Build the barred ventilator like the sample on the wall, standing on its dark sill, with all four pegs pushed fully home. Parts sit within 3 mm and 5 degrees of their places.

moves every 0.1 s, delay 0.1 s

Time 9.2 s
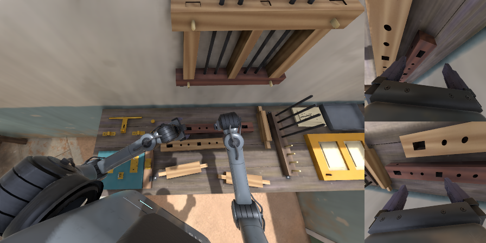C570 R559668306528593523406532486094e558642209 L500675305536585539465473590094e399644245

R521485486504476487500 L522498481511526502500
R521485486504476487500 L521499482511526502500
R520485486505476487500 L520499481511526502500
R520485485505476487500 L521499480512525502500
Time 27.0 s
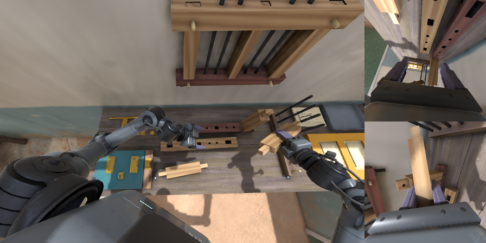C570 R604638286500569573521571433034e599620169 L521654285570571502496501600083e408640274

R477493490501517523500e501495487
R477494493501517523500
R474496499502517523500
R472499507502517522500
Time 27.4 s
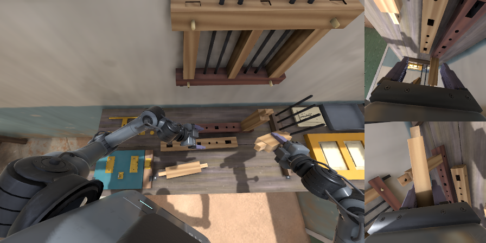C570 R593635282496567574478572434034e598620164 L521654285570571502496501600083e408640274

R471503514502516522500
R470506521503516523500
R469509525503517523500
R468509527503517522500
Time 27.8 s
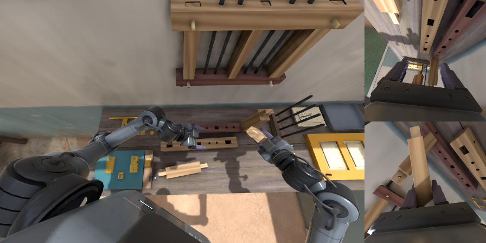C570 R580637289493562578439559447034e591628169 L521654285570571502496501600083e408640274

R468509527503516522500e462528519
R468509527503516522500e456527516
R468509527503517522500e454524513
R468509527504517522500
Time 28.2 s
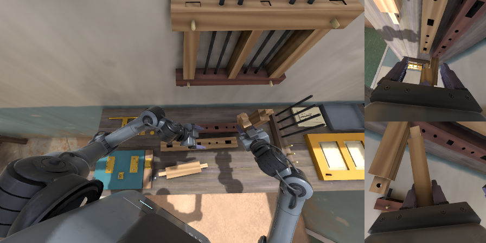C570 R566642301493556582411534469034e575640177 L521654285570571502496500600083e408640274

R470510526503516521500
R474510522503513518500
R480510518503511514500
R488511511502507509500
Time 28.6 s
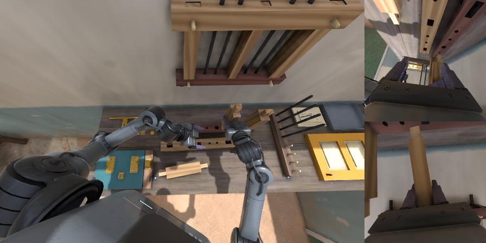C570 R558647311495551586401506491034e560648181 L526655284570571502496500600083e413641273

R494511504501503504500
R499509501
R501506500
R500503500
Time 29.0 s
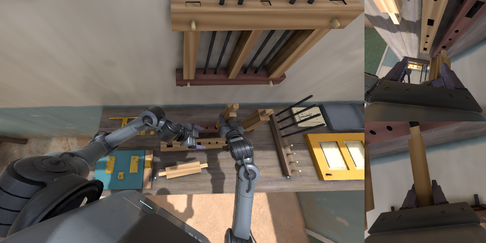C570 R551651314496550587400500496034e549648181 L521654285570571502496501600083e408640274

hold
hold
R501499500
hold
R501502500
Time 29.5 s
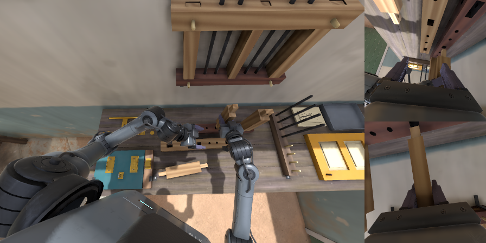C570 R551652314496550587400500496034e549648181 L521654285570571502496501600083e408640274

R500506500
R500509500
R500510500500500501500
R500509501
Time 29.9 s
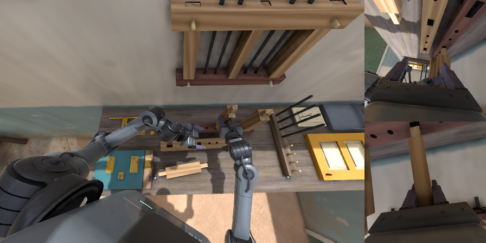C570 R551654314496550587400500496034e549648180 L521654285570571502496501600083e408640274

R501507501
R500505500
R500504500
hold
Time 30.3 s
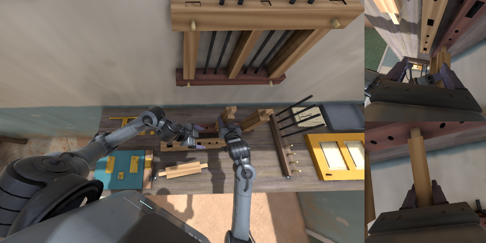C570 R551658314496550586400499496034e549648179 L521654285570571502496501600083e408640274

hold
hold
R500501500
R500504500
R500509500
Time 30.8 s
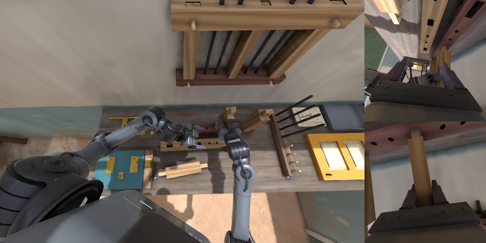C570 R551659314496550587400499496034e549648179 L521654285570571502496501600083e408640274

R500513500
R500514500
R500513500
R500510500
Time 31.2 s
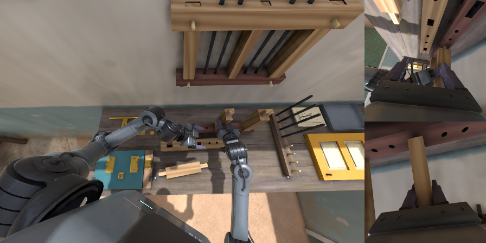C570 R551664314496550587400499496034e549648178 L521654285570571502496501600083e408640274

R500506500500500500518
R500503500
hold
hold
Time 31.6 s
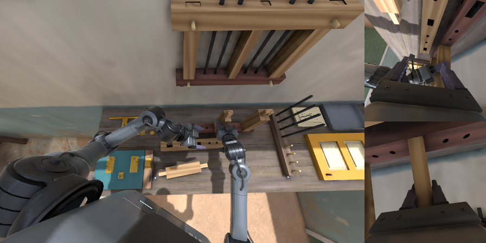C570 R551667314496550587400499496034e548648177 L521654285570571502496501600083e408640274

hold
hold
hold
hold
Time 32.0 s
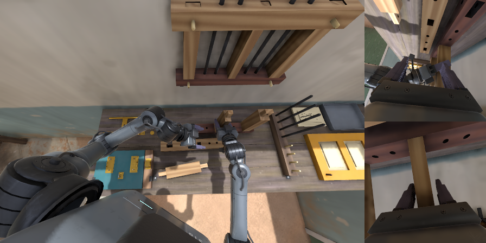C570 R551667314496550587400499496052e548649177 L521654285570571502496501600083e408640274

R500497494 L497510492501498502500
R501493487 L493522483501495505505
R501488477 L488534472501492508500
R501485472 L483542466501490512512
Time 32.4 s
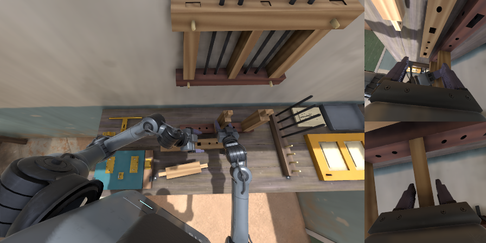C570 R551665310496550586400499496052e549648175 L519661280566575507491499600083e406642269

R501487476 L475543461499490517500
R501491485 L468539459497492521500
R501494494 L466531457496496521500
L465525454495499518500
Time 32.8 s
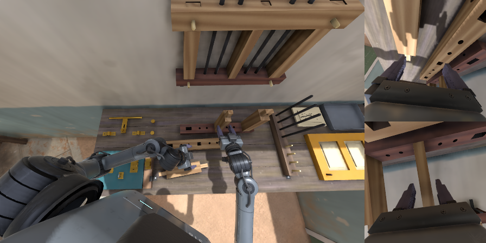C570 R556660301496550587400499496052e554648165 L512679262543590512479497598094e407646251

L470518460495501514500
L477510474497502509500
L489505487498502505500
R500500501
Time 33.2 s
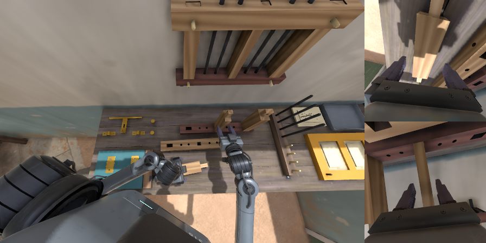C570 R552659301496550586400499496052e550647166 L496685248526596505481500598094e404645226

hold
hold
hold
hold
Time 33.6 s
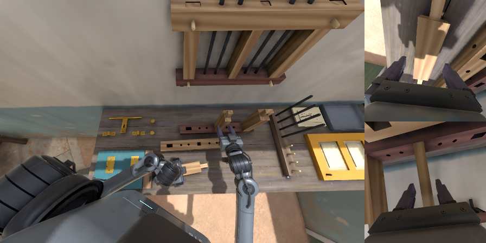C570 R551660301496550587400499496052e549647165 L496685247525597505482500598094e405644222

L504510500
L507520500
L508526502
L507528501500500499460
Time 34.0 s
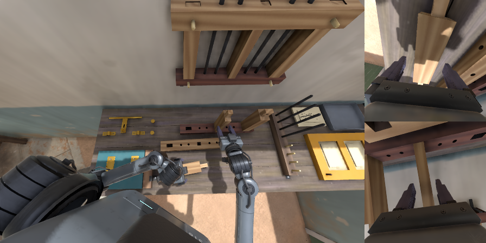C570 R551660301496550587400499496052e549647165 L498691247525597505482500598094e403646235

L504523502500500500460
L501516503499500500460
L501508497
L500502500500500500500
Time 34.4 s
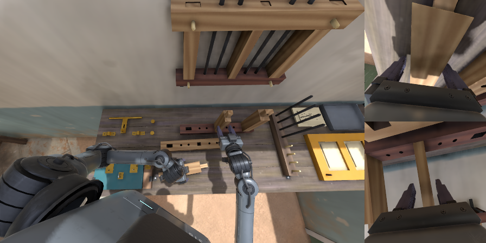C570 R551660301496550587400499496052e549647165 L500700247525597505482500598091e403643262

L500500501500500500460
L500500500500500500460
L500500500500500500490
L500500500500500500490
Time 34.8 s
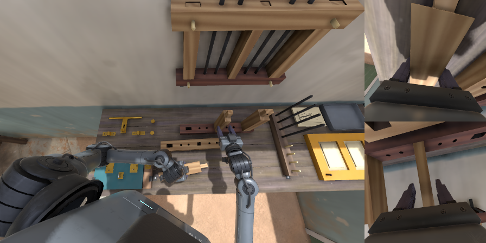C570 R551660301496550587400499496052e549647165 L500700248525597505481500598065e403643263

L500500500500500500490
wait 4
L500493499
L501484499
L503475499501501499500
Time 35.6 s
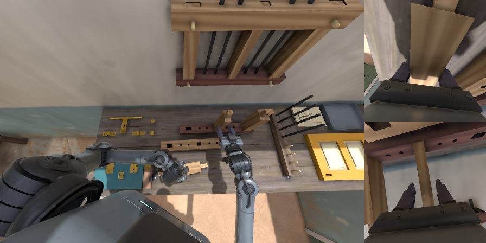C570 R551660301496550587400499496052e549647165 L500699248525597505482500598065e403643261

L504470502502504499500
L507472508506509499500e515505444
L512479511509514498500e511502489
L518482517512520496500e508503523
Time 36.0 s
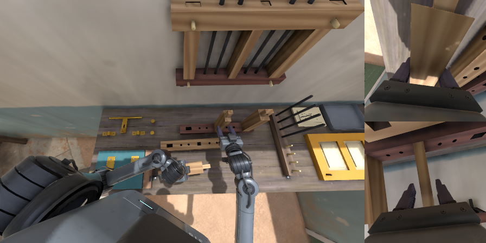C570 R552660301496550586400499496052e549647166 L502688248527596506489497599065e408647234

L521485517513523496500e509503537
L522487515513524496500e508500546
L522487515512524496500e508496554
L521486516513524495500e509488564
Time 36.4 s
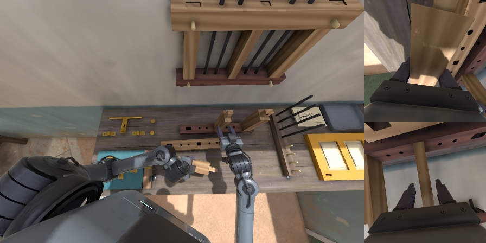C570 R552660301496550587400499496052e549647165 L510681256536592514521477595065e412647250

L520486517513523496500e509481573
L517487517514523496500e508469575
L514487518515522496500e504460573
L509488521516521496500e499453566
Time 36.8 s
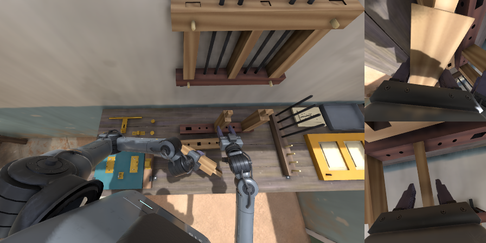C570 R552660301496550587400499496052e549647165 L519676263547586517551457575065e416638281

L507488523517521496500e497449557
L505488525518520496500
L503487525519520496500
L503487525519519496500
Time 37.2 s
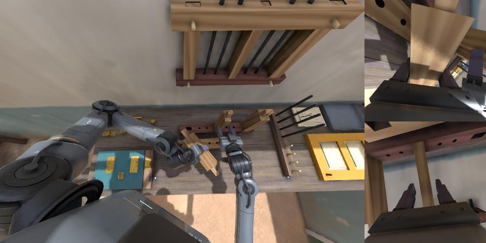C570 R551659301496550587400499496052e549647165 L523671273558578522567439541065e415617306

L503487525519519496500
L503487524519519496500
L502487523520519495500
L500487522520519495500
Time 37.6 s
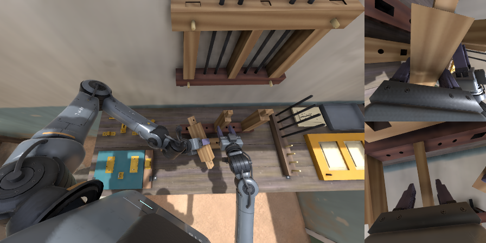C570 R551660301496550587400499496052e549647165 L524666284569568525570429501065e412602315

L498487520521518496500e486483504
L495487518522516496500e485486502
L492487517522516496500
L490487515523516496500
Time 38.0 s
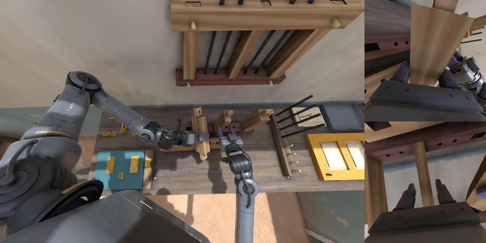C570 R552659301496550587400499496052e549647165 L523660293580556524560431459065e406594317

L489487515523515496500
L489488514522515496500e476493493
L489488514523515496500e474495491
L489488514523515496500
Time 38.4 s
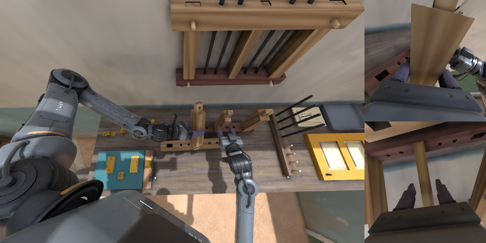C570 R551660301496550587400499496052e549647165 L518655299588543521543449425065e396590315

L489487513522515496500
L489487514522516496500
L489489513522515496500e482491492
L490493510519512496500e485496492
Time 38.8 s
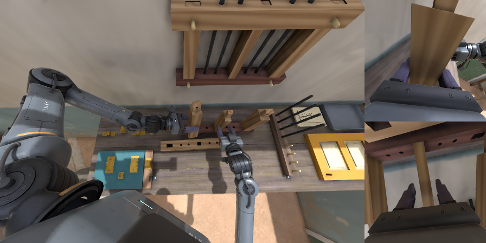C570 R551659301496550587400499496052e550647166 L513650305594532512520477405065e387585312

L492498508514509497500
L496503505508506498500
L499506503504503499500
L500507501
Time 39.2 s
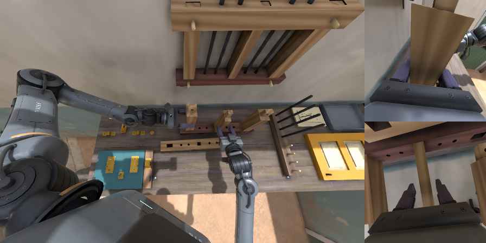C570 R551660301496550587400499496052e549647165 L510649309597526504505499400065e383584310

L500506500
L500503500
hold
hold
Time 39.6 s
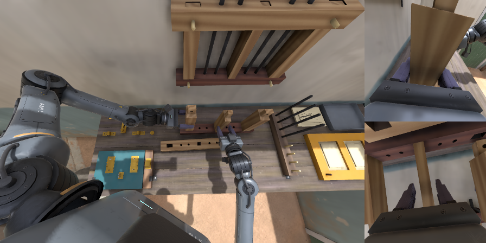C570 R551660301496550586400499496052e549647165 L510652309597526504504500400065e384585311

hold
L500502500
L500506501
L500509501
L500511500
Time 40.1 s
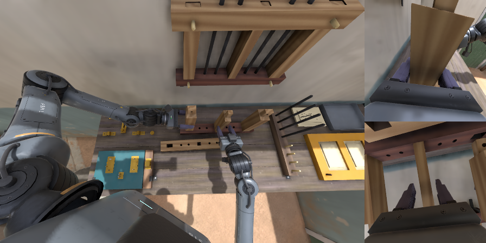C570 R551660301496550587400499496052e549647165 L510653309597526504504500400065e385586311

L500511500
L500508500
L500505501
L500504500500500500500
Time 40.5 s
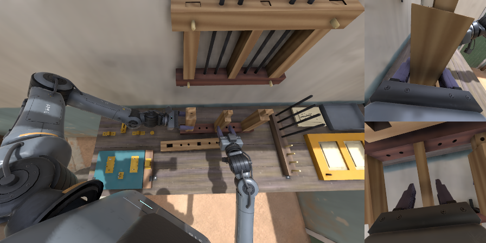C570 R551660301496550587400499496052e549647165 L510658309597526504504500400065e387589311

hold
hold
hold
L500501501
L500504501
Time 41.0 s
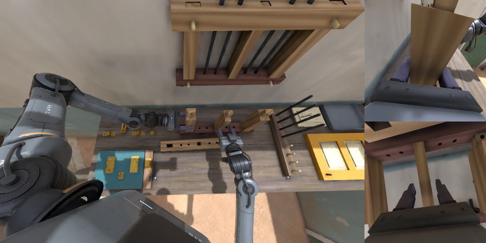C570 R551660301496550587400499496052e549647165 L510659309596526504504500400065e387589311

L500508500
L500512500
L500515500
L500514500
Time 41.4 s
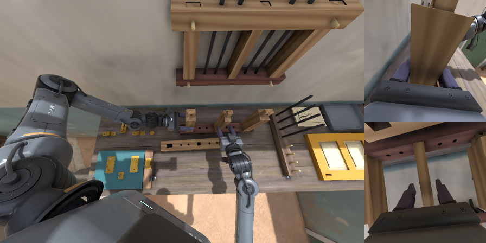C570 R551660301496550587400499496052e549647165 L510663309596526504504500400065e389592311

L500509500
L500506500500500500518
hold
L500501500
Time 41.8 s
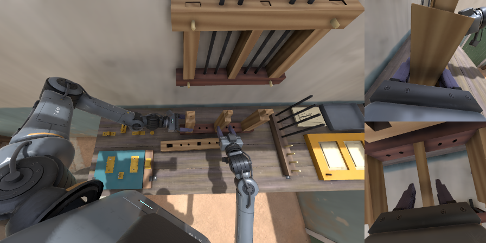C570 R551660301496550587400499496052e549647165 L510667309597526504504500400065e390595311

hold
hold
hold
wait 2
R509500492 L491498500
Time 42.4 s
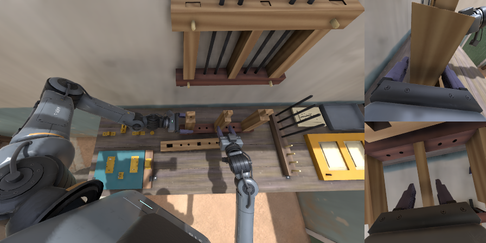C570 R551660301496550587400499496052e549647165 L510668309597526504504500400083e391595311

R519500482 L481495499
R530500471 L471493494500500501500
R539500464 L464493489499500502500e466486483
R543500460 L462495476498501505500e464483480
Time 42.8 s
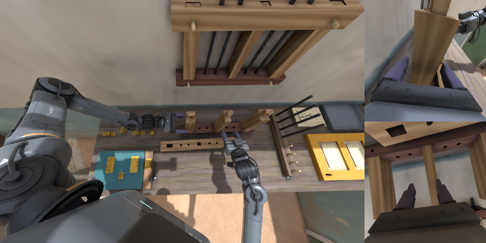C570 R559660294496550587400499496052e554644158 L502666308596527504504500400083e384591308

R544500460 L465499463497501508500e467484479
R544500461 L473502456496501510500e473488480
R542500462 L482505455496502512503
R533500469 L500510463496505514500
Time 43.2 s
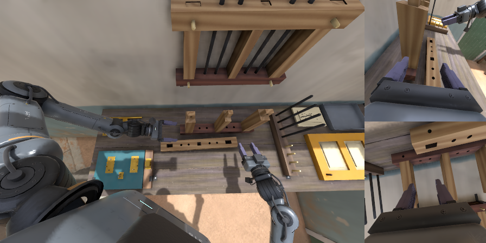C570 R579659276496550587400499496052e565634143 L487665294593537502503496400083e369585299

R523500480 L519515473496507515506
R513499491 L534517482496509516500
L539519482497510518504
L528520470498510521500e559511534
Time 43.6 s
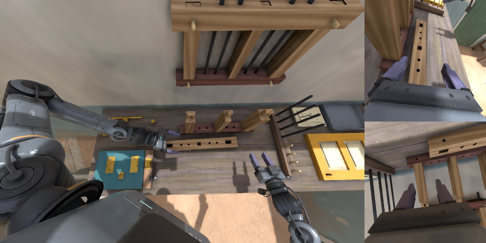C570 R589659267496550587400499496052e568628135 L493671280582557490495490401089e377588304

L515520459499509523500
L510518465502506524500
L512514481504503525500
L520512507505498525500
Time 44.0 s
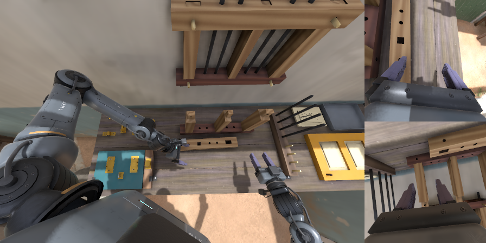C570 R589659266496550586400499496052e568628135 L503679266557580481487486402093e404592317

L528510528507494526500
L531508538508493527500
L531505539508492526500
L525503531507493521500
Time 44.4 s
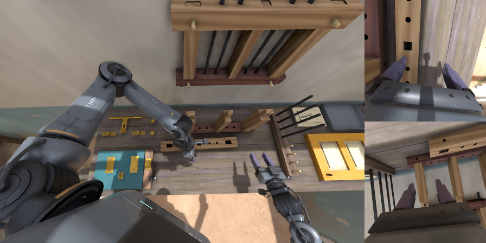C570 R590659267496550587400499496052e568628135 L514684274523597492498492400093e443587321

L517502521505495515500
L508502511502497508500
hold
hold
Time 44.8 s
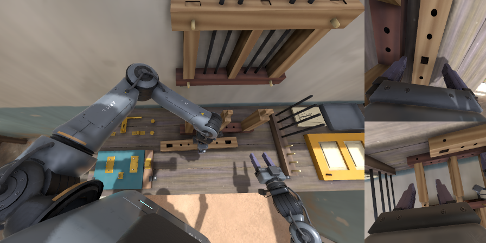C570 R590659266496550587400499496052e568628135 L522685284500600500507500400093e463584315

L500500500
L501502500
L500511500
L500521500
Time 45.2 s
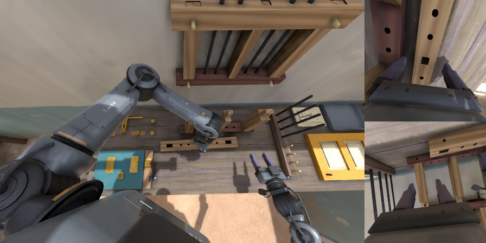C570 R590659266496550587400499496052e568628135 L522685285500600500507500400093e463584315

L500527499
L500527500500500500460e505512493
L500522500500500500460
L500515501501500500460
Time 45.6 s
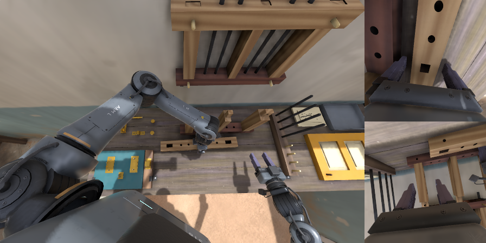C570 R590659266496550586400499496052e568628135 L522696284500600500507500400093e465590313

L500507500
hold
L500500500500500499460
L500500500500500500460
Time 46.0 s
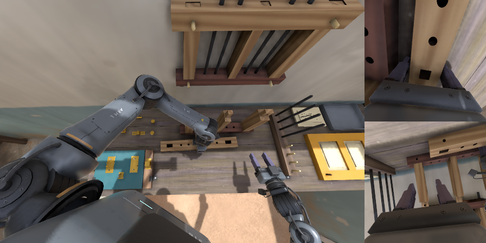C570 R590659266496550587400499496052e568628135 L522700285500600501507501400069e466592312

L500500500500500500490
L500500500500500500490
L500500500500500500490
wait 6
L500494500
L500486500
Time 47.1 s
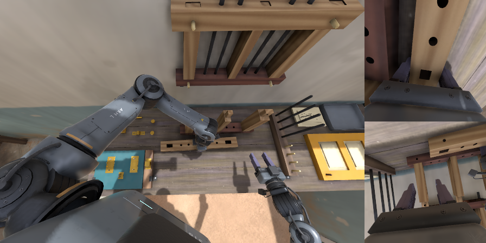C570 R590659266496550587400499496052e568628135 L522700285500600501507501400065e465592312

L500473500500501500500
L500462500
L497454499500503500500
L493451497499506500500
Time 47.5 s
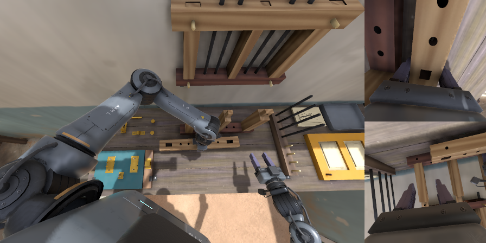C570 R590659266496550587400499496052e568628135 L521690284500600501506501400065e464587314

L492447496500507500500e495459510
L494443496500507500500e499449507
Re500500499 L500441498500506500500e502442502
L505441501500504500500e502439497
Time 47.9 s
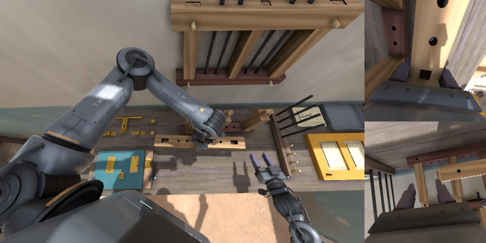C570 R594660266496550587400499496052e573629134 L523668282500600500496500400065e467570318

L512443505e502444493
L518446508e503449489
L525450514500498500500e505455486
L530455521500497500500e507467486
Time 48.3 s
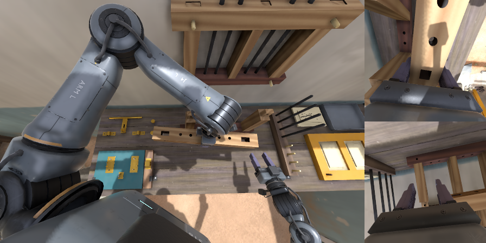C570 R589659266496550587400499496052e568628135 L523643284500600500493500400065e463545316

L534462527500497499500e510479487
L536467531500496499500e513483486
L536474535500495499500e519482480
L535480537500496499500e522487479
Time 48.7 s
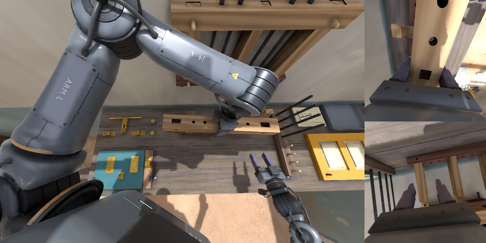C570 R589659266496550587400499496052e568628135 L537627295499600500498500400065e468534309

L530486532501497499500e521497483
L523493524501497499500e518503488
L513501514e511505494
L505506507e505504498
